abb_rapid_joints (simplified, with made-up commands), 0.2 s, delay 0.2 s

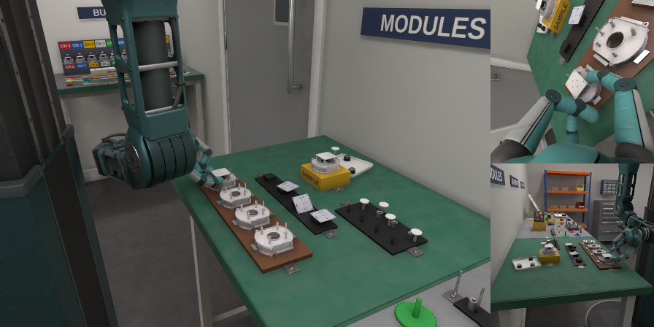R joints -119 -9 86 -92 -105 -80, 193 255 57, 80 19 -56, -54 -16 -82, 49, tips 0 30 107, 31 18 153, -29 17 152. Torso joints 749. Base. Camera 133 -533 429, 15 90 -42, 98 -17 -2
MoveAbsJ [-119.1,-9.1,86.3,-92.4,-105.3,-80.0], v10, fine, tool0;
g_MoveTo 49.2;
Set_thumb [0.0,29.9,106.6];
Set_index [30.7,17.7,152.9];
Set_middle [-28.9,16.7,152.4];
Set_torso [749.2];
Set_base [0.0,0.0,0.0];

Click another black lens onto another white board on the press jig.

MoveAbsJ [-119.1,-9.4,88.0,-92.8,-105.2,-81.3], v40, fine, tool0;
g_MoveTo 52.1;
Set_thumb [0.0,29.8,106.7];
Set_index [32.2,18.4,152.9];
Set_middle [-31.6,18.5,152.4];
Set_base [0.1,0.0,0.0];
